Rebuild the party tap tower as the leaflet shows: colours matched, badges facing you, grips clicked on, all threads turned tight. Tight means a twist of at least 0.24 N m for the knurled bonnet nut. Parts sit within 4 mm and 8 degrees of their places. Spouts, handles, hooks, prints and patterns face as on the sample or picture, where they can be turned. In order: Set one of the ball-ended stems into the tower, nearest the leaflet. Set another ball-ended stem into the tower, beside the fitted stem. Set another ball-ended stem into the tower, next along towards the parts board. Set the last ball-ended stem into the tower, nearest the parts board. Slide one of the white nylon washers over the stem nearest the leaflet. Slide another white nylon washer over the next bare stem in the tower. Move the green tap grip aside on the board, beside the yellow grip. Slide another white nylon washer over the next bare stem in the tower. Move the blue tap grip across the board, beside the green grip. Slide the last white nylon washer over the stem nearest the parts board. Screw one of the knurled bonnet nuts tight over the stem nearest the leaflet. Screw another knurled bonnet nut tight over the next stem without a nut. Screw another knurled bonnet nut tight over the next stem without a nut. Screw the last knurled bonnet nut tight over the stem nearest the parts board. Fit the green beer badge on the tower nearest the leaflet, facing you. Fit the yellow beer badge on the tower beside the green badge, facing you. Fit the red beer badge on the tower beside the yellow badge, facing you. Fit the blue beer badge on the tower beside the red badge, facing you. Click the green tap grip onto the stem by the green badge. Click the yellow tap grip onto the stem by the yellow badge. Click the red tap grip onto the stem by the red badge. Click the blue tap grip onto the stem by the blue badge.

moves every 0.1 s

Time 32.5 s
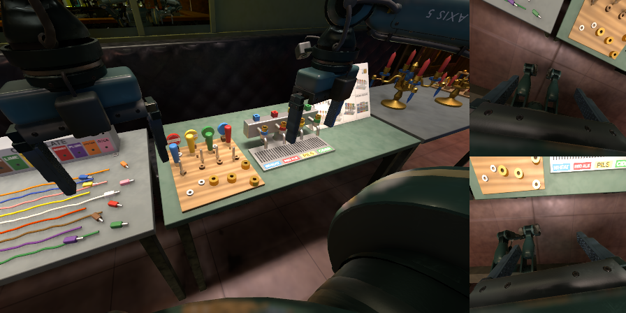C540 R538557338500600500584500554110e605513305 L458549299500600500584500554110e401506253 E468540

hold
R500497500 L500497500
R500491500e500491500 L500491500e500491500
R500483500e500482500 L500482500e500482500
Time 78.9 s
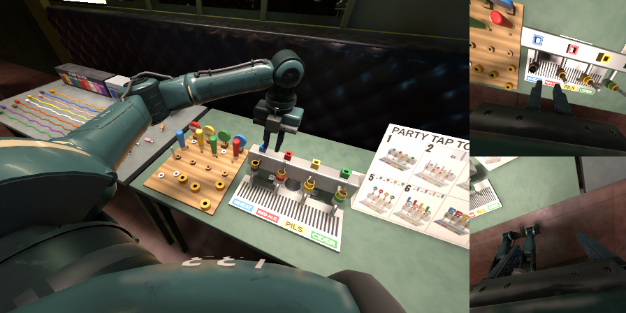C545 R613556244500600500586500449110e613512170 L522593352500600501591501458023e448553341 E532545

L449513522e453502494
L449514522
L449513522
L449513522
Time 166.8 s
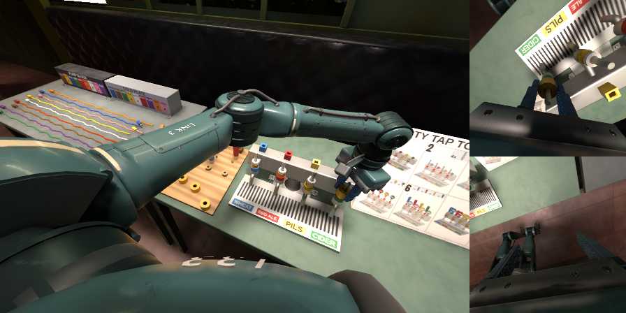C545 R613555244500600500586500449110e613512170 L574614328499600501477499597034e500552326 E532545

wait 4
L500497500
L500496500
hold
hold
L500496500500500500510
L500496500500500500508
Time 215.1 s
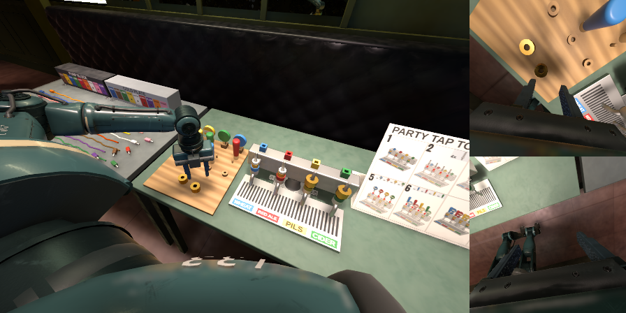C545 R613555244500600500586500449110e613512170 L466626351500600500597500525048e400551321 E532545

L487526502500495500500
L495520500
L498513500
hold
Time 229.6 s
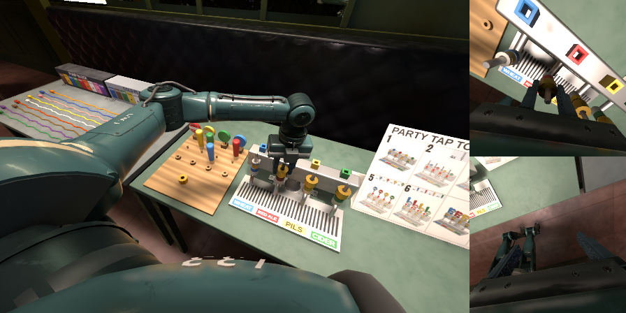C545 R613556244500600500586500449110e613512170 L534614347499600501599501487034e460556341 E532545

L500500500500556500500
L500500500499557500500
L500500500499557500500
L500500500500557500500e500494501
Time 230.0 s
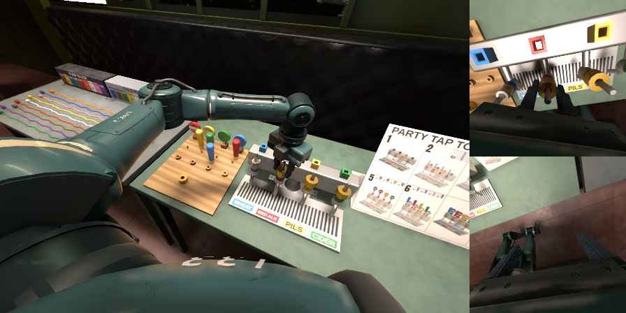C545 R613556244500600500586500449110e613512170 L535614347500600501557501418034e460554341 E532545

L500500500500557500500
L500499500500557501500
L499499500500556501500
L499499500500556501500
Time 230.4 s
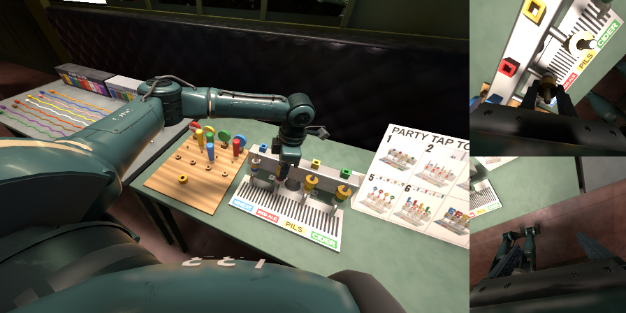C545 R613556244500600500586500449110e613512169 L534614347500600500479500402034e460553341 E532545

L500499500500557501500e502493501
L500499500500557501500
L500499500500557501500
L500499501500557501500
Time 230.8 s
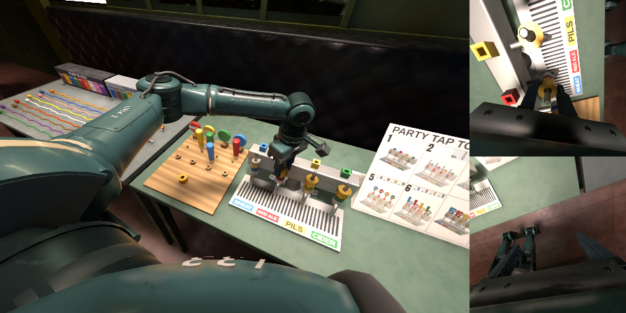C545 R613555244500600500586500449110e613512170 L535613347500600500414500449034e460551341 E532545

L500499501500557501500
L500499501500557501500e501495500
L500499501500557501500
L500499501501556500500
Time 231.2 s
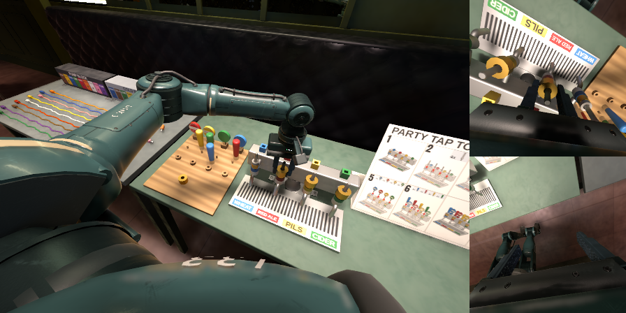C545 R613556244500600500586500449110e613512170 L534614347500600500404500529034e460550342 E532545

L500499501501556500500
L500499501501557500500e501494501
L500499501501557500500
L500499501501553500500
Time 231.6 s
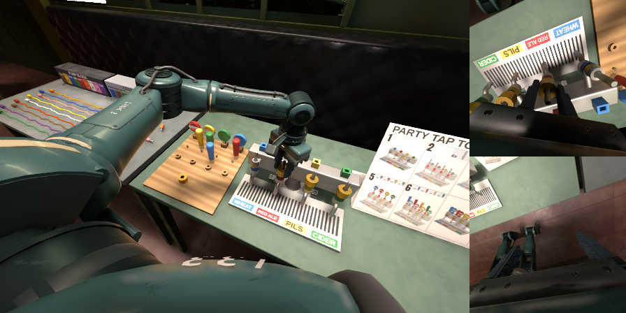C545 R613555244500600500586500449110e613511170 L534613347500600500456500590034e460548342 E532545

L500499500501534500500
L500499500501513500500
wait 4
L500498500
hold
hold
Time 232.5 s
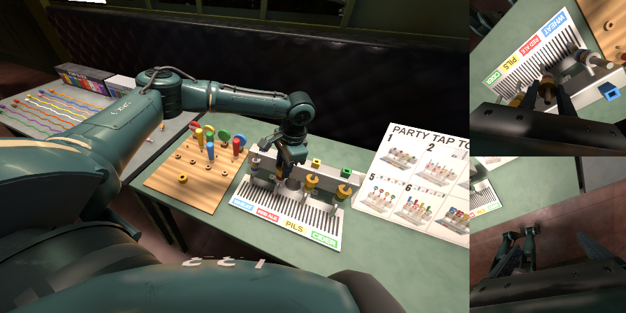C545 R613555244500600500586500449110e613511169 L534613347499600500475500597034e460548342 E532545

L500498500501500500510
L500498500501500500508
hold
hold
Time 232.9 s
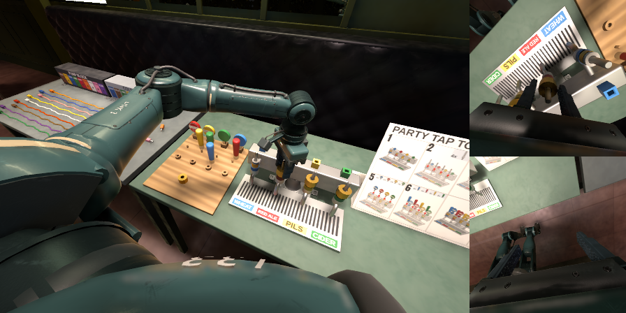C545 R613555244500600500586500449110e613511170 L534612347500600501475499597042e460548342 E532545

L500501500500488500500
L500500500500466500500
L500500500500450500500e501500500
L500500500500444500500
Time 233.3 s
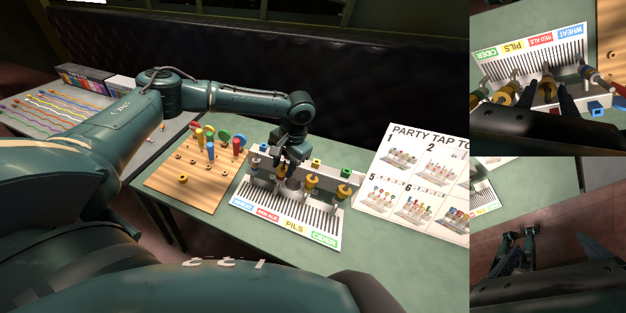C545 R613555244500600500586500449110e613511170 L534612347499600501430499572042e460548342 E532545

L500500500500443500500
L500500500500444500500
L500500500500444500500e500502499
L500501500500443500500
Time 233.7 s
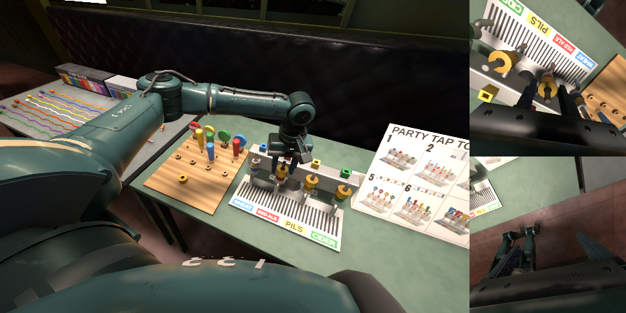C545 R613556244500600500586500449110e613512170 L534613347499600500400499498042e460551342 E532545

L500501500500443500500e500500500
L500501499500444500500
L500499500500444500500
L500499500500443500500
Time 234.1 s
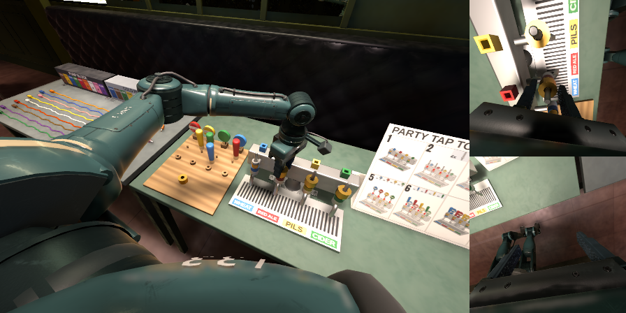C545 R613555244500600500586500449110e613512170 L534613347499600500434500425042e460551341 E532545

L500500500500443500500e500501500
L500500500500444500500
L500500500500444500500
L500500500500443500500
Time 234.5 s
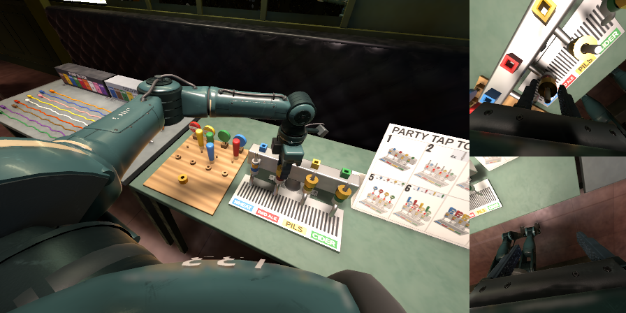C545 R613555244500600500586500449110e613512170 L534613347500600500510500401042e460552341 E532545

L500500500500443500500e500500500
L500500500500444500500
L500500500500444500500
L500500500500443500500
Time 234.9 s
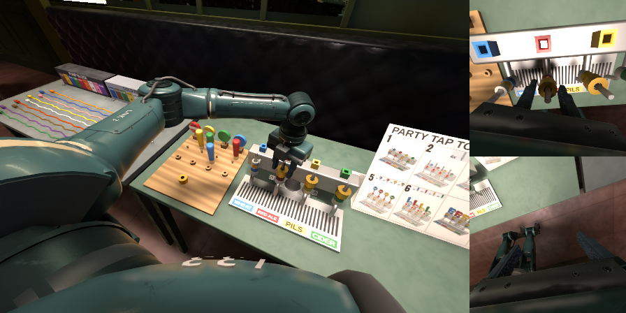C545 R613556244500600500586500449110e613512170 L534613347500600500573501432042e460553341 E532545

L500500500500443500500
L500500500500444500500e500501500
L500500500500444500500
L500500500500443500500
